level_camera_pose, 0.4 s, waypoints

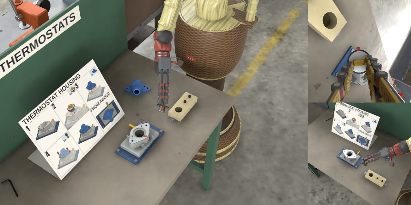R 21 1288 1195, -3 62 -78, 25 -76 -60, 26. Camera 1405, -1 74 67, 100 1 0
R505822549497562422525424440026

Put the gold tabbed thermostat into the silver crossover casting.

R498813540503578438499438422000
